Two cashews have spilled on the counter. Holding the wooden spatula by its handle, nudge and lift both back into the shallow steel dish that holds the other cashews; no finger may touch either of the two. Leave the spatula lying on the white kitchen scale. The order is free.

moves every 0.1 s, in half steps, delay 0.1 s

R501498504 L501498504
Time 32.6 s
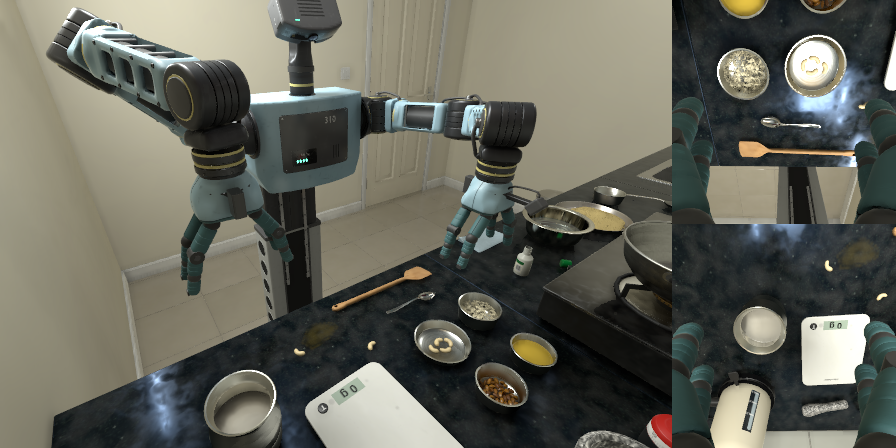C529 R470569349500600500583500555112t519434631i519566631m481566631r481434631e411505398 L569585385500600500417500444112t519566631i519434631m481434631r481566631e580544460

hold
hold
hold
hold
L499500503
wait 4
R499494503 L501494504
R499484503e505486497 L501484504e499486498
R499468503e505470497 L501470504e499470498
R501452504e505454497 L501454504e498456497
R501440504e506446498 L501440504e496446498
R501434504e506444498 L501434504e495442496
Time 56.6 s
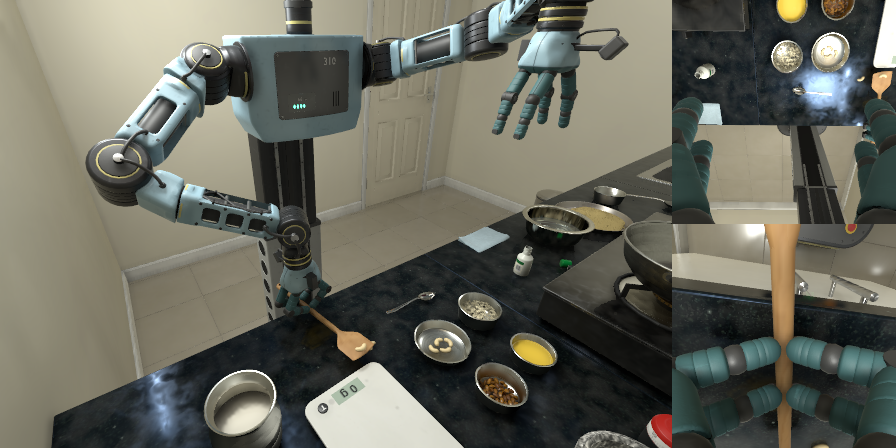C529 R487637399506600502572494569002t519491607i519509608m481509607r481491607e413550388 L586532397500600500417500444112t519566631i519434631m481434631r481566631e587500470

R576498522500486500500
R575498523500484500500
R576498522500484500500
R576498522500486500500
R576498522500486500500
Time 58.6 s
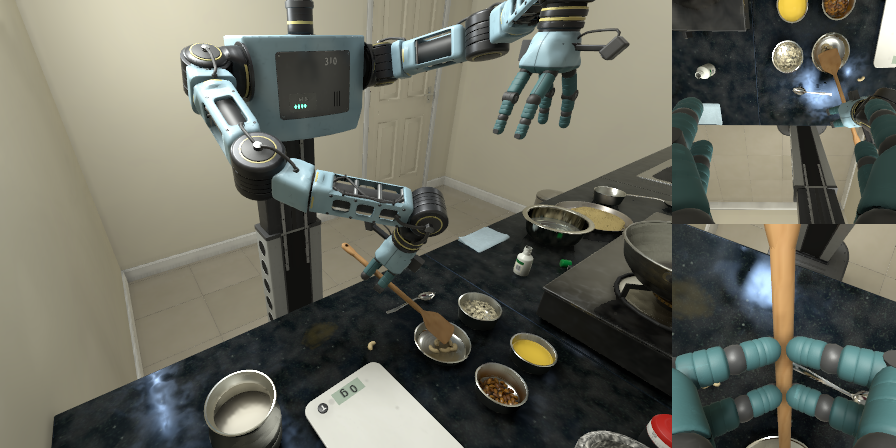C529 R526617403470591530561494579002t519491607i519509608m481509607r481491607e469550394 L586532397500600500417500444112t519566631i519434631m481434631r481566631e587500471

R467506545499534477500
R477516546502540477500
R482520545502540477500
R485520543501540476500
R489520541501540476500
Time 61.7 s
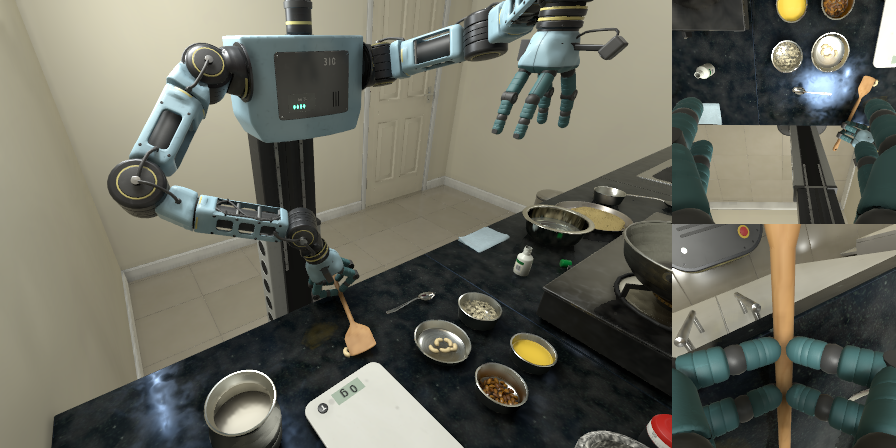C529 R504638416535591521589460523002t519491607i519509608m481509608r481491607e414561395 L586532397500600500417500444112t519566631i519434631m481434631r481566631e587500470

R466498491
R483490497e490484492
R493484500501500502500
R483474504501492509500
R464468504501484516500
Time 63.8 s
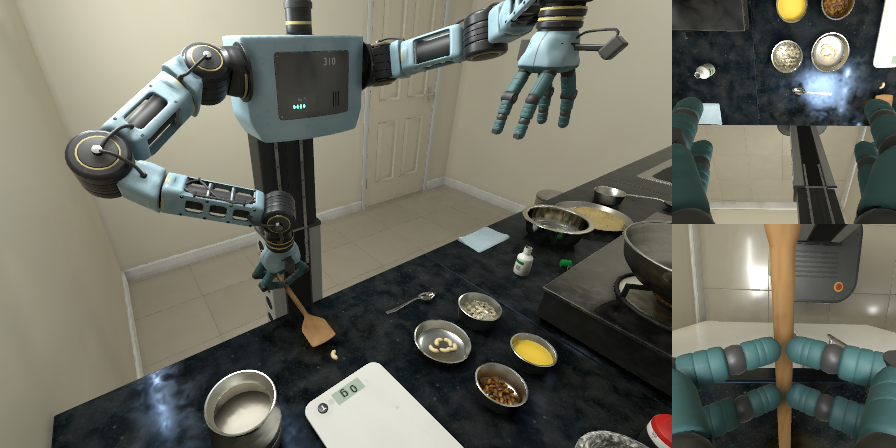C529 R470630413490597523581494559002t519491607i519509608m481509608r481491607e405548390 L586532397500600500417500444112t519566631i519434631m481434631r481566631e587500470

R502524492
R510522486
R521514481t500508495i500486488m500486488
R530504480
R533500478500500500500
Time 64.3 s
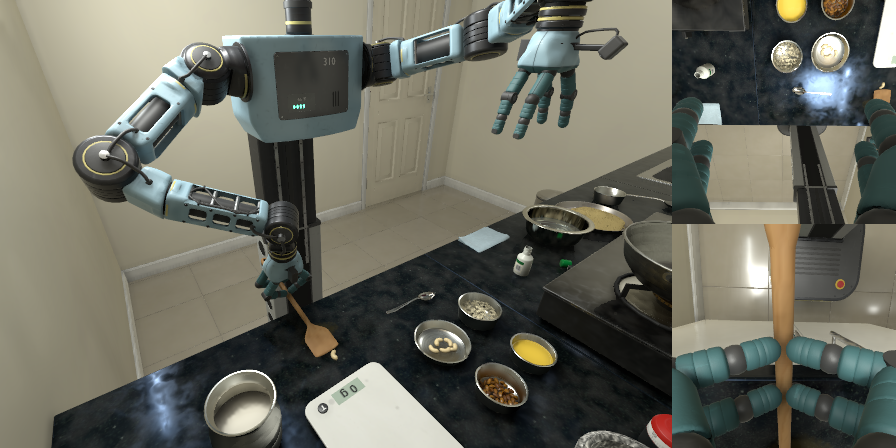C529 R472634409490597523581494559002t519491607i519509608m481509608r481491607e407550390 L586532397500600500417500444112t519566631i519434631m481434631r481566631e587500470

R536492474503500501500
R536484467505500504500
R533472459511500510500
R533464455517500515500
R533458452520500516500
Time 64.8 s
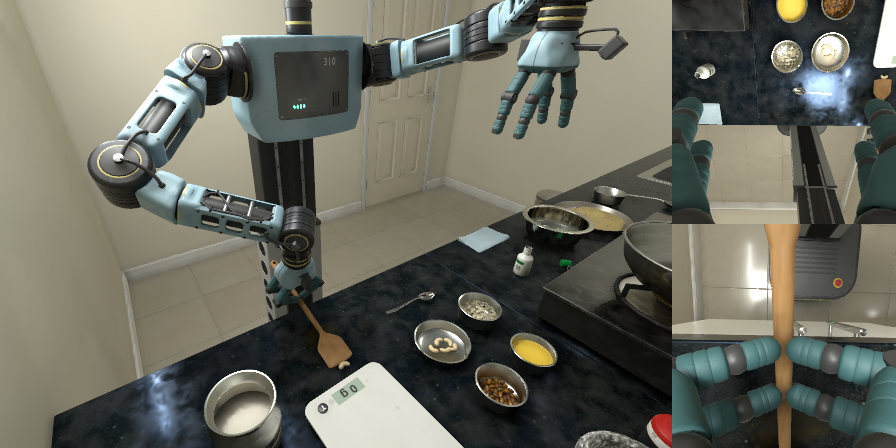C529 R480631402487595528581494558002t519491608i519509608m481509608r481491607e414551388 L586532397500600500417500444112t519566631i519434631m481434631r481566631e587500470

R531460453521500515500
R525470462514500510500
R516486473
R507506486496500498500
R502524492487500492500e497498499
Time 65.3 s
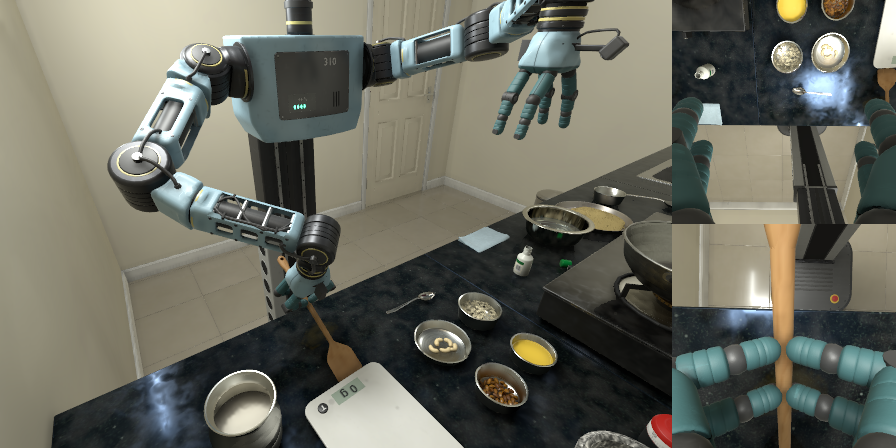C529 R485625394479590538581494558002t519491608i519509608m481509608r481491607e425551385 L586532397500600500417500444112t519566631i519434631m481434631r481566631e587500470

R496544498477500484500
R494558502470500479500
R492566503466500474500
R494566502466500474500
R497554499471500478500
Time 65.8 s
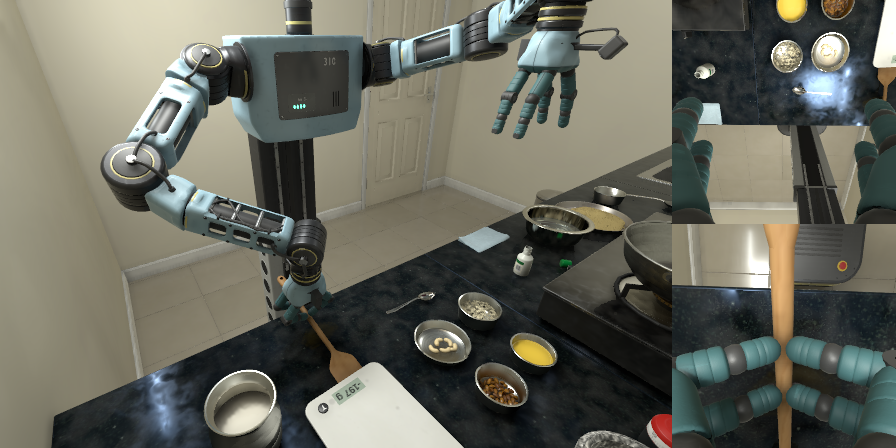C529 R485636393491597521581495559002t519491608i519509608m481509608r481491607e420552387 L586532397500600500417500444112t519566631i519434631m481434631r481566631e587500470

R500538500480500484500
R498520504489500490500
R494508509
R489502517
R485500524499500498500
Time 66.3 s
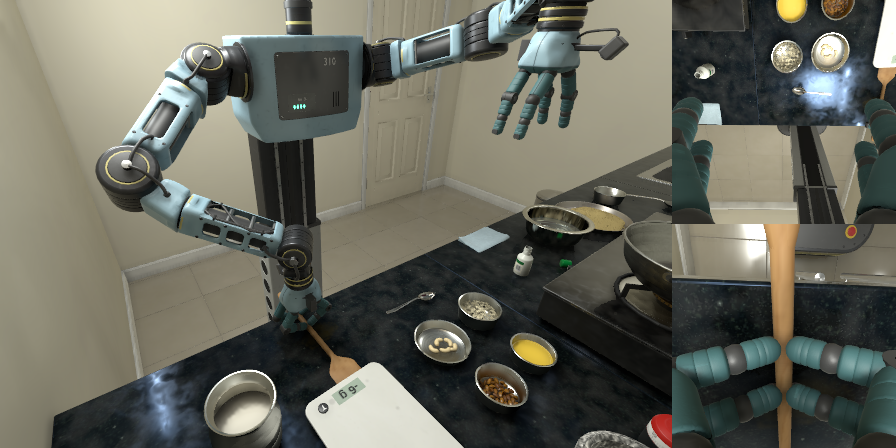C529 R485643393501600509580494560002t519491608i519509608m481509608r481491607e416553389 L586532397500600500417500444112t519566631i519434631m481434631r481566631e587500470

R480498528
R476496530496500498500
R478494529492500495500
R481490526490500492500
R487488520489500490500
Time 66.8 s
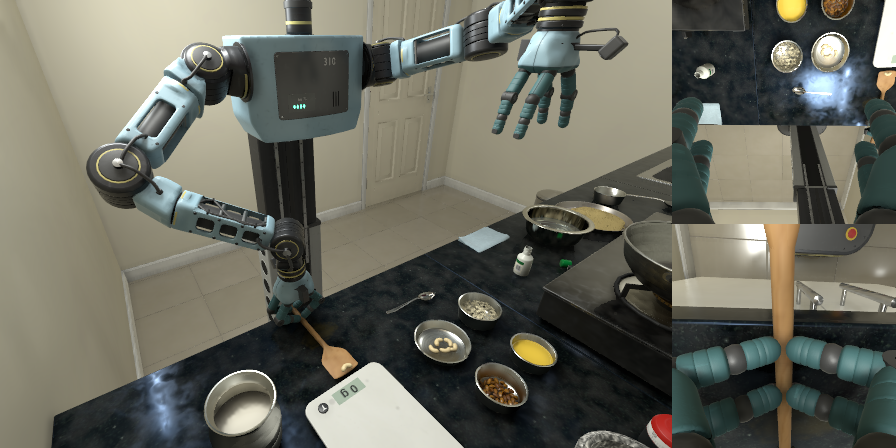C529 R480642398503600506580494560002t519491608i519509608m481509608r481491607e411553390 L586532397500600500417500444112t519566631i519434631m481434631r481566631e587500470

R492488513490500492500
hold
hold
hold
hold
R508494505500498500500
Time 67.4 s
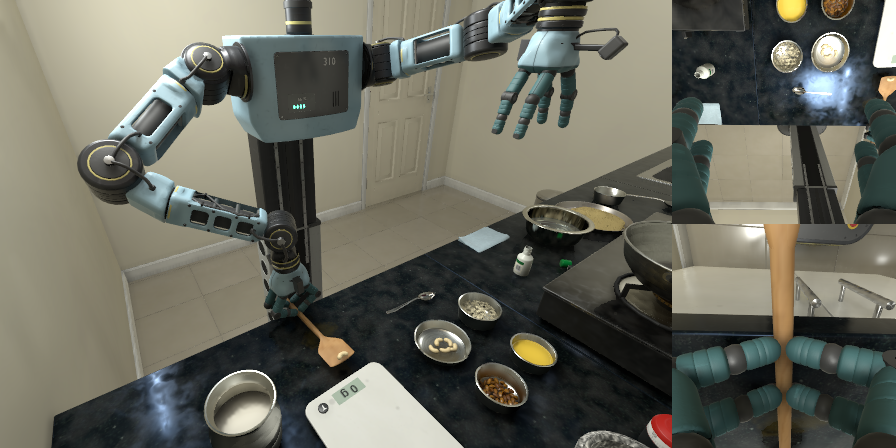C529 R479641400507600501580494560002t519491608i519509608m481509608r481491607e407551391 L586532397500600500417500444112t519566631i519434631m481434631r481566631e587500470

R519486507500496500500
R537480509500492500500
R553478511500488500500
R564484511500484500500
R569490510500484500500
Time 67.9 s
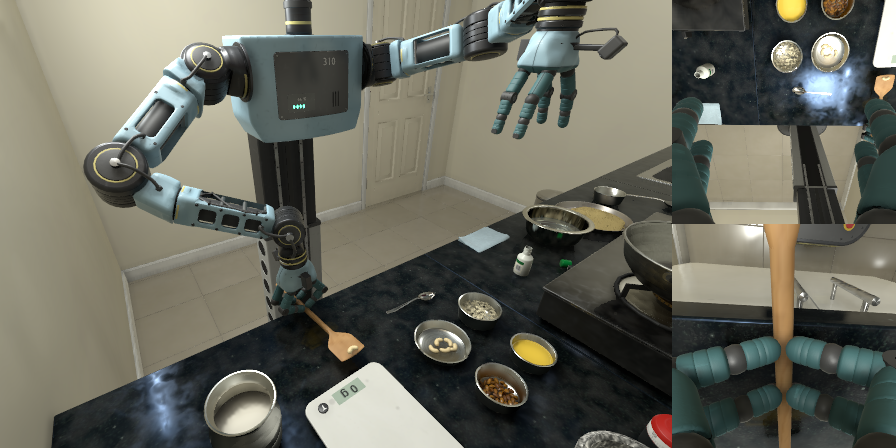C529 R484638401507600502577494563002t519491608i519509608m481509608r481491607e411553390 L586532397500600500417500444112t519566631i519434631m481434631r481566631e587500470

R570496509501484502500
R573498510500484500500
R573498510500484500500e575512494
R573498510500484500500
R572498508500484500500
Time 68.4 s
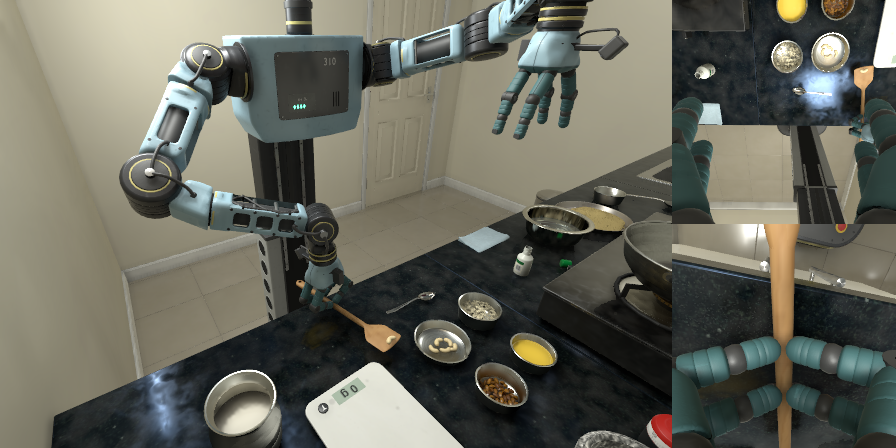C529 R500637403505600503569494572002t519491608i519509608m481509608r481491607e425557389 L586532397500600500417500444112t519566631i519434631m481434631r481566631e587500470

R571498506501484502500
R570492502503484505500
R568484494508488509500
R559472485515492519500
R551462479520496527500
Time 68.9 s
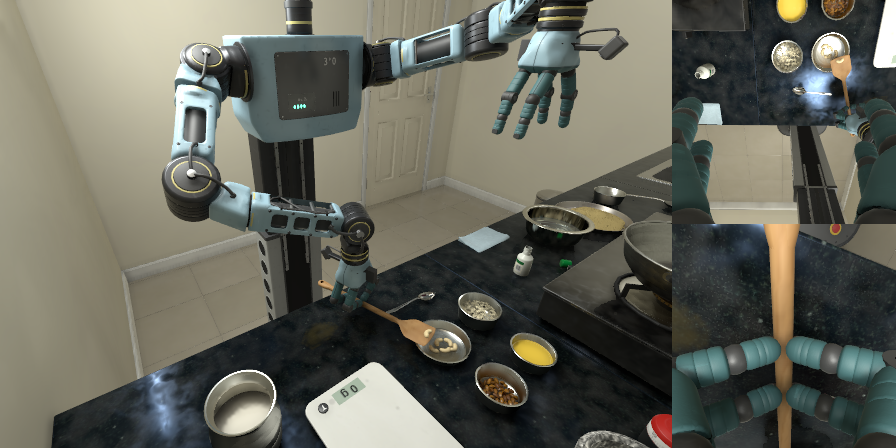C529 R515636403501600506560494580002t519491608i519509608m481509608r481491607e442558390 L586532397500600500417500444112t519566631i519434631m481434631r481566631e587500470

R539454479524498532500
R531448482525500534500
R523442485525500534500
R520438487524500532500t500508494i500486487r500514487
R515448490520500527500
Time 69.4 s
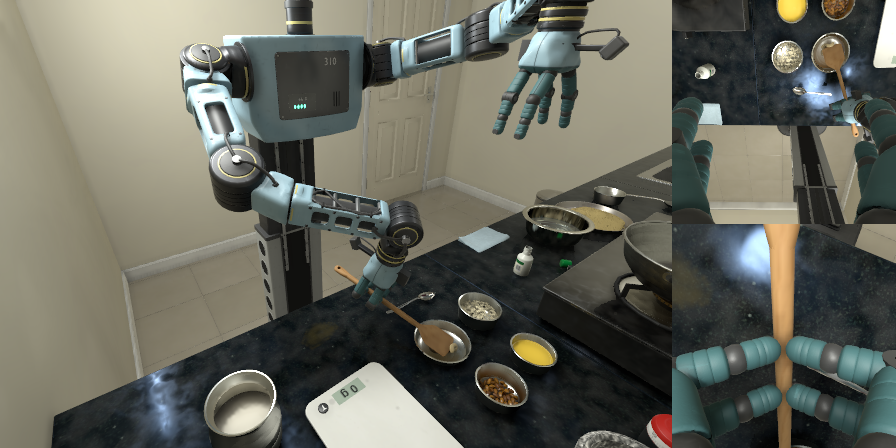C529 R524627398478595523560494580002t519491608i519509608m481509608r481491607e462554393 L586532397500600500417500444112t519566631i519434631m481434631r481566631e587500470

R510458493515500519500
R500472500505500508500
R487478506497500499500
R470484498489502490500
R456488484483504485500
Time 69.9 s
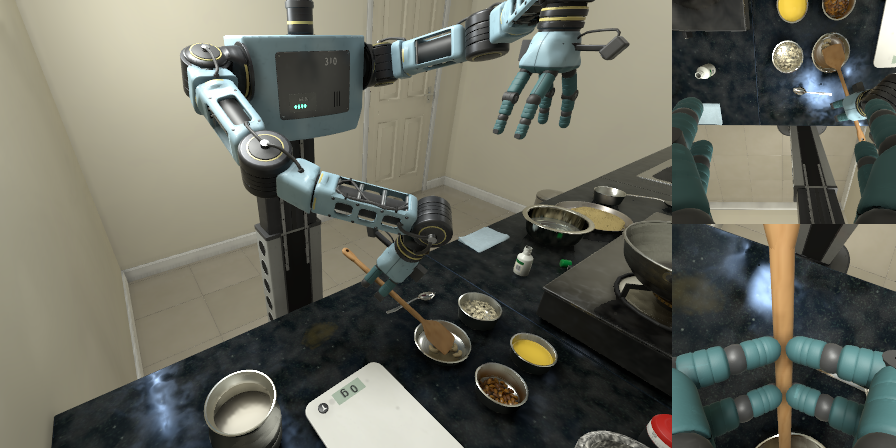C529 R526618398467589532561494579002t519491608i519509608m481509608r481491607e471550396 L586532397500600500417500444112t519566631i519434631m481434631r481566631e587500471

R452502455479508483500
R453514432479512485500
R459526415480514487500
R461528408478516488500e452492478
R464530404476516489500e459490481
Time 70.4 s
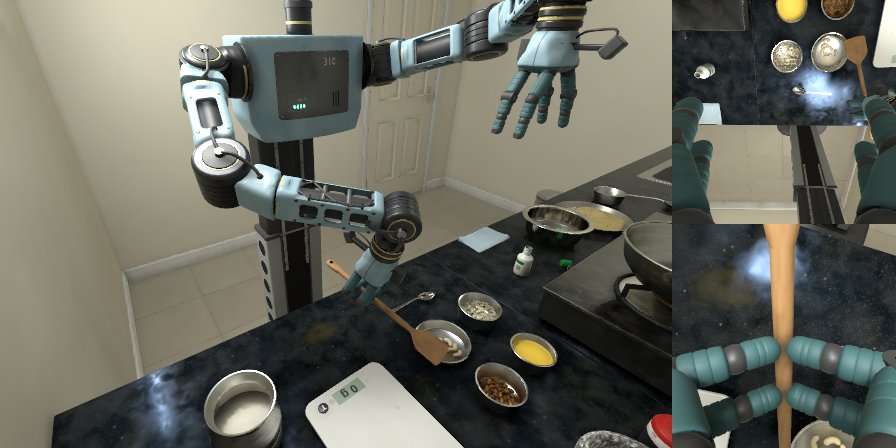C529 R517620387478596520565499576002t519491608i519509608m481509608r481491607e455550388 L586532397500600500417500444112t519566631i519434631m481434631r481566631e587500470

R465530403475516490500
R465530403475516490500
R467530402475516490500
R472532402476516492500
R478534404477514494500
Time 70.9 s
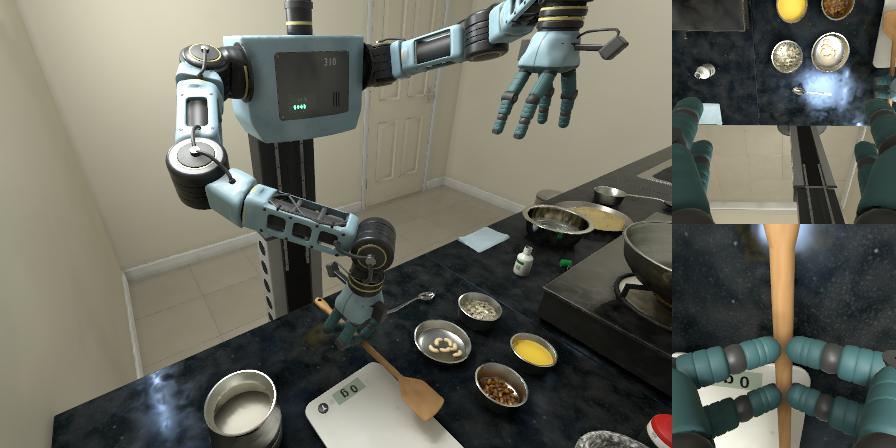C529 R510627365487599505574506567002t519491608i519509608m481509608r481491607e447549385 L586532397500600500417500444112t519566631i519434631m481434631r481566631e587500471

R492540419482512495500
R506544436486508497500
R514544455
R516538473
R511526488
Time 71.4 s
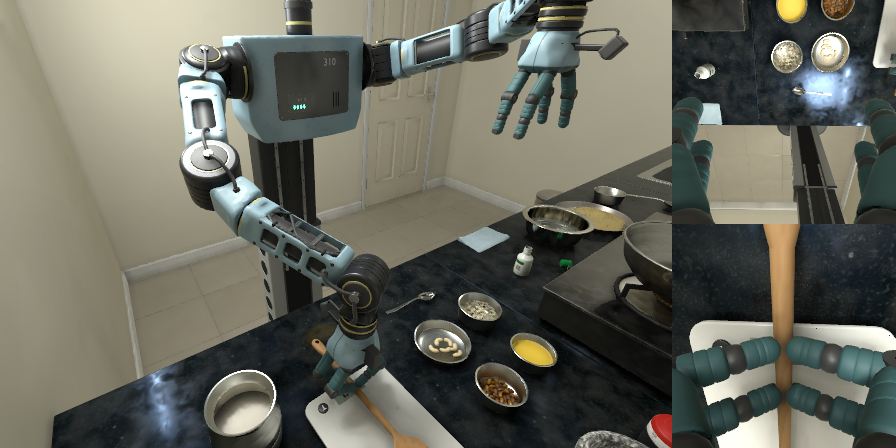C529 R509636348490599495580511559002t519491608i519509608m481509608r481491607e454551387 L586532397500600500417500444112t519566631i519434631m481434631r481566631e587500470

R506516498
hold
R498502504
hold
hold
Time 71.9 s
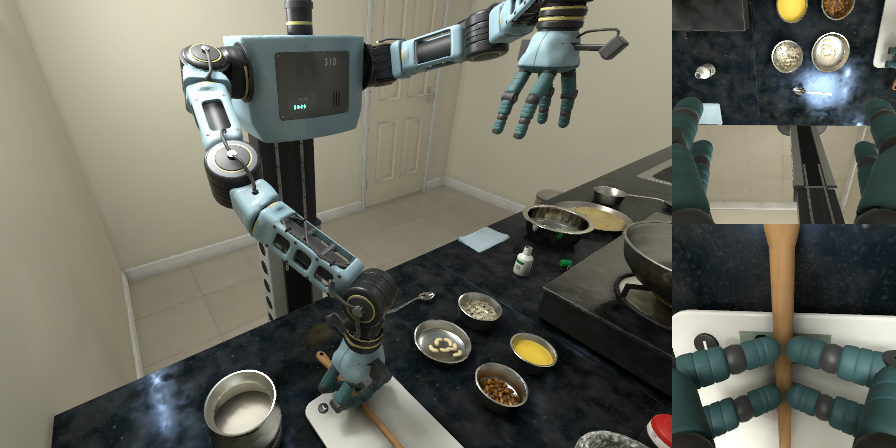C529 R511640346490599494580512559002t519491608i519509608m481509608r481491607e460552390 L586532397500600500417500444112t519566631i519434631m481434631r481566631e587500471

Rt500507495i500489490m500489492r500511491
Rt500502498i500496497m500496497r500504497
Rt500499500i500501500m500501500r500499500
Rt500497500i500503500m500503500r500497500
Rt500495500i500506500m500506500r500495500
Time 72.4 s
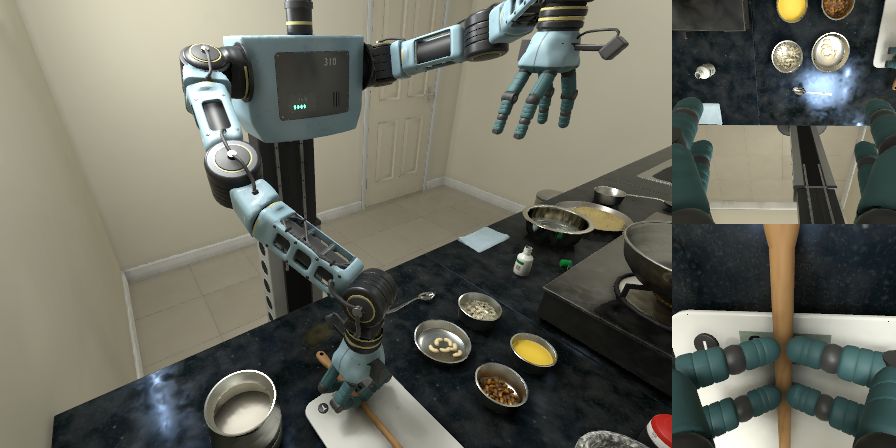C529 R511640346490599494580512559003t519490608i519509608m481509608r481490607e460552390 L586532397500600500417500444112t519566631i519434631m481434631r481566631e587500470

Rt500491501i500510501m500510501r500490501
Ri500508501r500492501
Rt500496501m500505501r500495501
Rr500499501
Rr500500501
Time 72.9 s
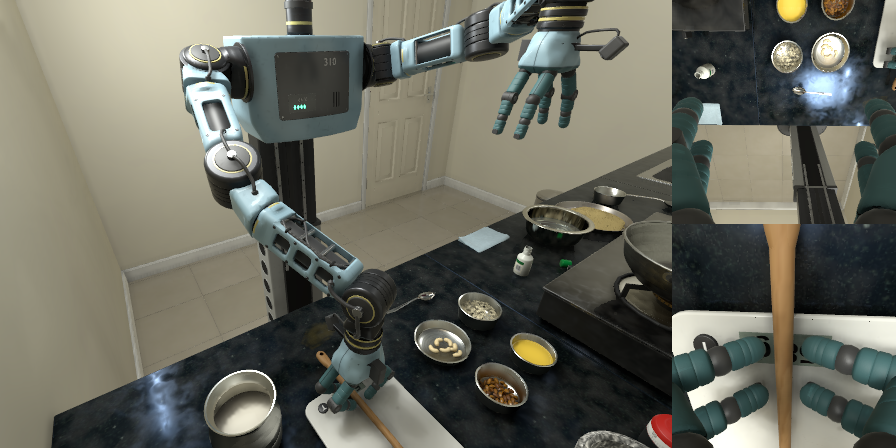C529 R511640346490599494580512559022t519481609i519519609m481519609r481481608e460552390 L586532397500600500417500444112t519566631i519434631m481434631r481566631e587500470

hold
hold
Ri500499500
hold
R495496503
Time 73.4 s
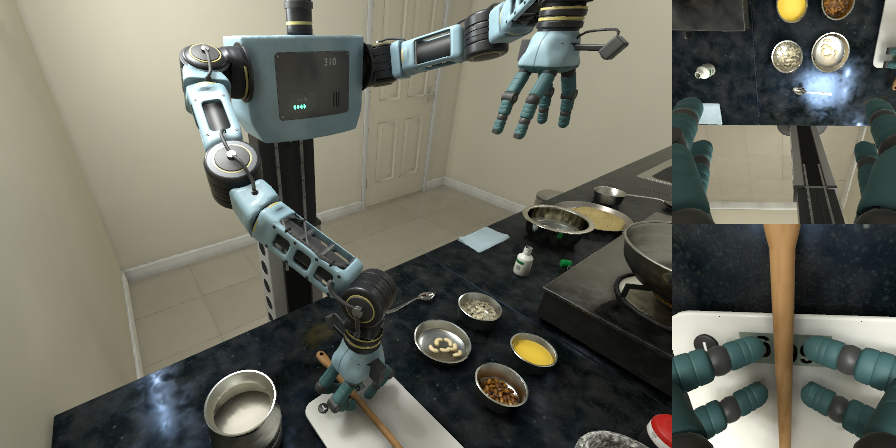C529 R511640346490599494580512559023t519481609i519520609m481519609r481481609e460552390 L586532397500600500417500444112t519566631i519434631m481434631r481566631e587500471

hold
hold
hold
R494484506t500494501i500506501m500506501r500494501
R494468509t500483509i500518510m500518510r500482510
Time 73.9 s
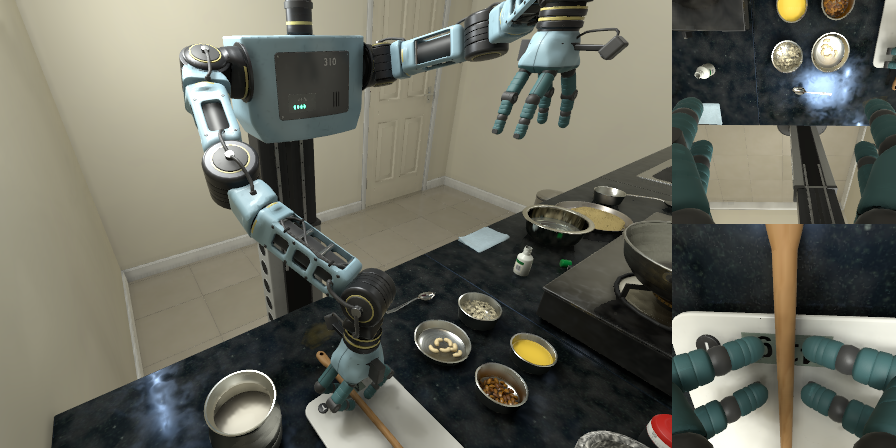C529 R511640346490599494580512559022t519481609i519519609m481519609r481481609e459552390 L586532397500600500417500444112t519566631i519434631m481434631r481566631e587500471

R490444514501500497500t500477519i500525521m500524521r500475521
R483424521t500466519i500536519m500536519r500464519
R469416537502500496500t500470512i500532512m500532512r500468512e417470464
R457418555504500495500
R444430572t500492500i500511500r500490500
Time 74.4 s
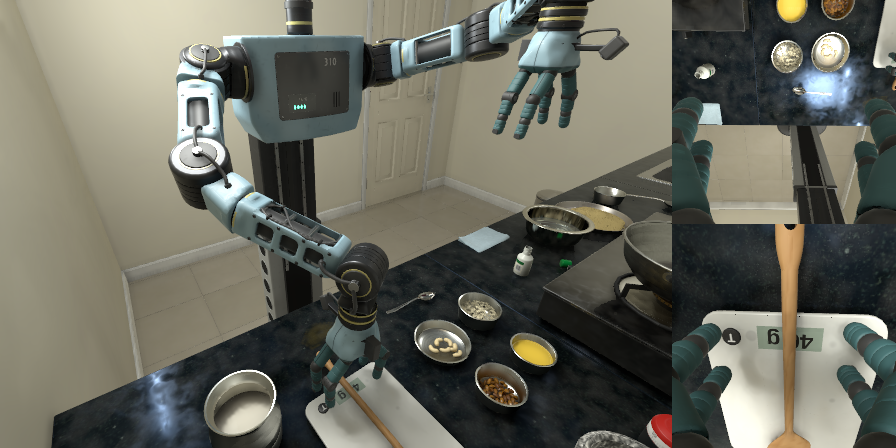C529 R508628349492599493580511559097t519442631i519556631m481556631r481444631e447549384 L586532397500600500417500444112t519566631i519434631m481434631r481566631e587500471

R437440582507500496500i500504500
R431446588507500496500t500499500m500501500
R429448589508500495500
R431450588507500493500
R433454584
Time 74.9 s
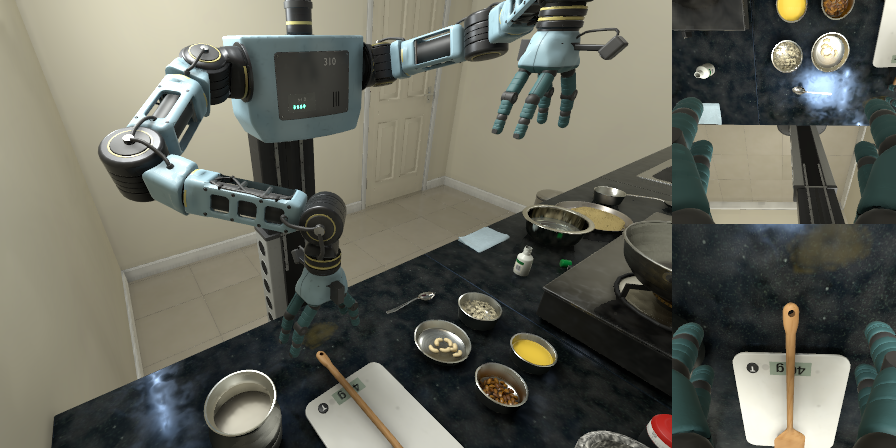C529 R495615366496600496580505560112t519434631i519566631m481566631r481434631e424544382 L586532397500600500417500444112t519566631i519434631m481434631r481566631e587500470

R446462571505500497500
R461472554505500497500
R478484531
hold
hold
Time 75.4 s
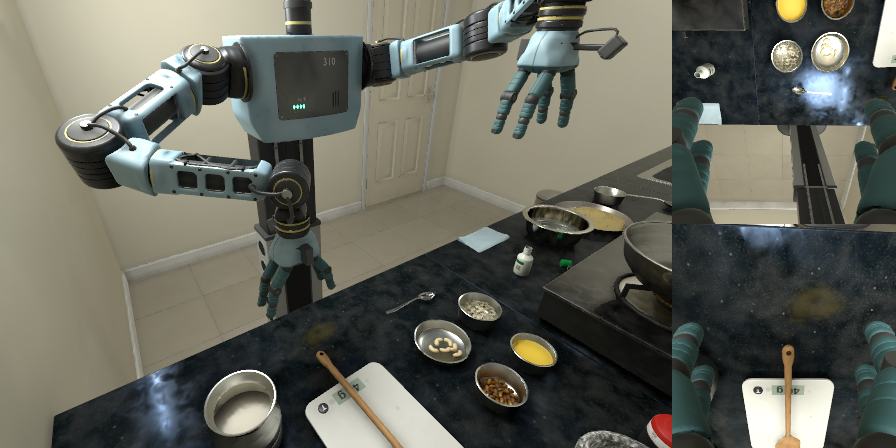C529 R485607379500600499580501560112t519434631i519566631m481566631r481434631e409540384 L586532397500600500417500444112t519566631i519434631m481434631r481566631e587500470

R499498503
hold
hold
hold
hold
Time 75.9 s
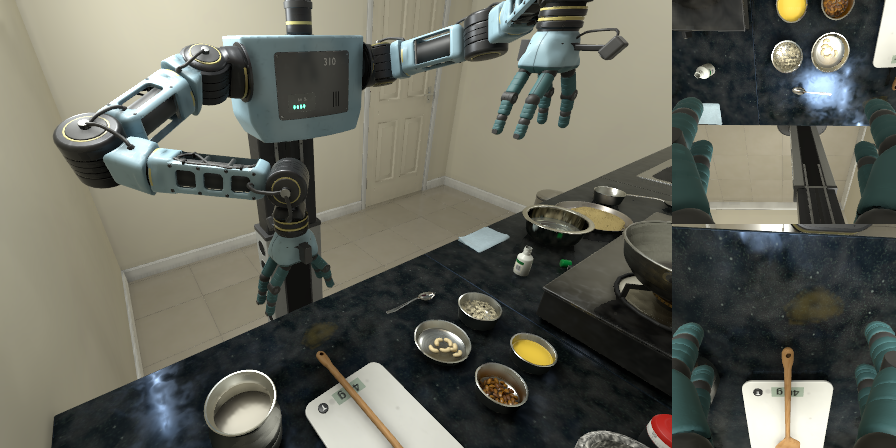C529 R484607380500600500580500560112t519434631i519566631m481566631r481434631e409539384 L586532397500600500417500444112t519566631i519434631m481434631r481566631e587500470

hold
hold
hold
hold
hold
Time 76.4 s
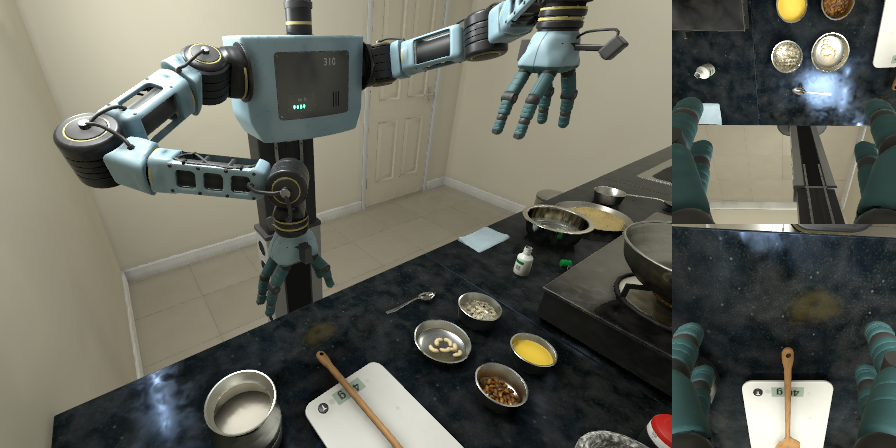C529 R484607380500600500580500560112t519434631i519566631m481566631r481434631e409539384 L586532397500600500417500444112t519566631i519434631m481434631r481566631e587500470

hold
hold
hold
hold
hold
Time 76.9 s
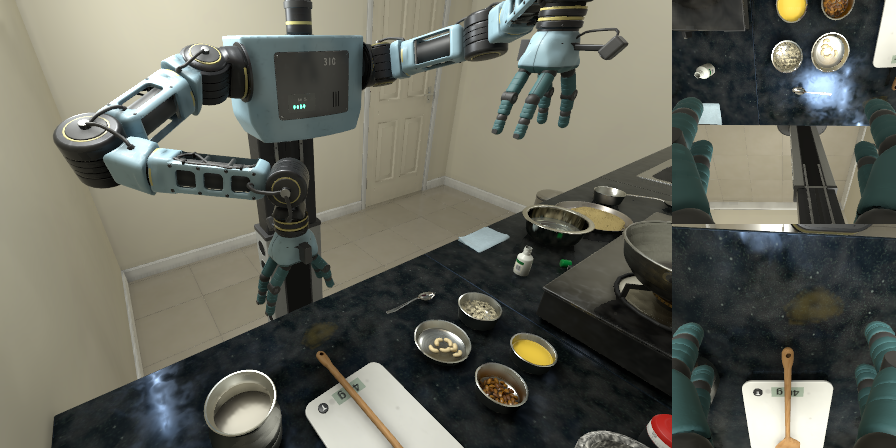C529 R484607380500600500580500560112t519434631i519566631m481566631r481434631e409539384 L586532397500600500417500444112t519566631i519434631m481434631r481566631e587500470

done
